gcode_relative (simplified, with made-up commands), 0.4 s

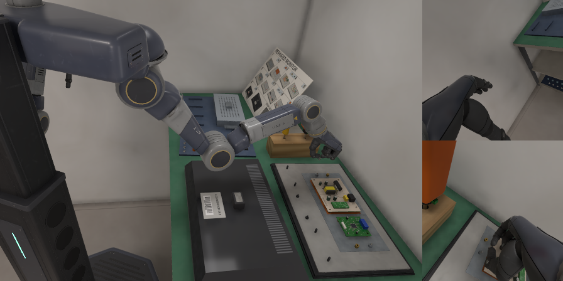R 414 -702 89, 0 0 -100, 37 -93 0, 0, tips 18 35 106, 19 54 107, 6 45 63, -10 43 56, -22 42 51. L 418 252 202, 0 0 -100, -100 0 0, 96, tips 15 12 123, 21 -106 124, 4 -106 125, -13 -107 122, -28 -104 102. Base. Camera -455 -523 689, 79 20 -57, 29 -95 7

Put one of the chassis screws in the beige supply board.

T1 G91 G1 X-10.5 Y-70.2 Z-6.1 A0.1 B0.1 C-4.5 S0.0
T2 G91 G1 X0.0 Y-0.4 Z0.1
